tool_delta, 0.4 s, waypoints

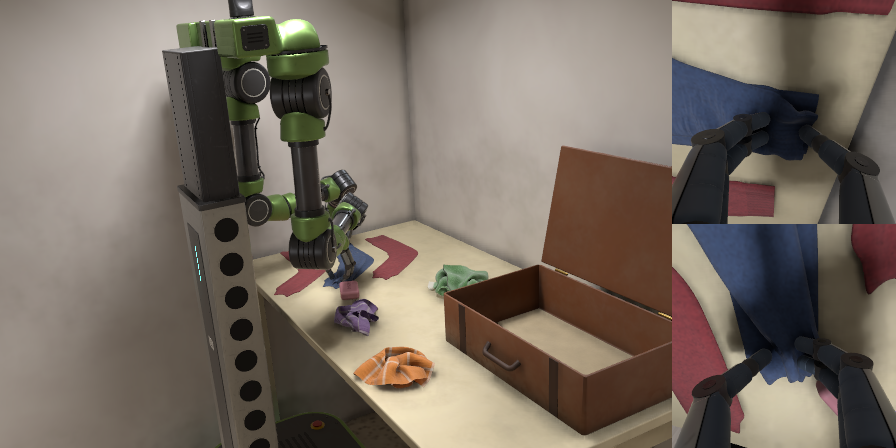R -66 793 1911, 0 100 0, 86 0 -51, 26, tips 0 -22 145, 12 20 146, -12 21 146. L -62 793 2217, 0 100 0, -46 0 89, 32, tips 0 25 145, 12 -24 147, -12 -24 147. Base. Camera 815, -3 31 95, 100 9 0

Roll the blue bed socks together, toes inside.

R500499489500500500505t500497500i500503500m500502500 L499499490500500500504t500502500i500497500m500497500 B500500500
